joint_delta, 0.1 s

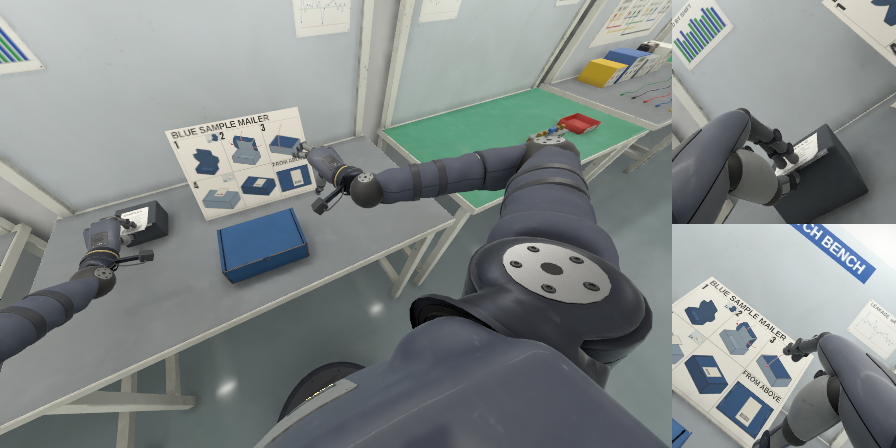R joints 71 72 -92 127 -13 -51 97, 568 -256 1027, 67 6 -74, 74 7 67, 96, tips 15 -12 123, 24 106 124, 7 106 125, -10 40 66, -21 39 60. L joints 74 31 -114 55 -49 -31 153, 795 241 887, 70 -11 -71, -70 11 -71, 7, tips 16 -33 124, 24 -54 126, 6 -57 125, -10 -40 66, -21 -39 60. Torso joints 715. Base. Camera 113 -42 1420, 52 -35 -78, -56 -83 0

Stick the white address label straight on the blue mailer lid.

Rt500500500i500500500m500500500r500500500l500500499 L503504500507504499495493t499495500i500503500m500505500r501500500l500500500 B500500500
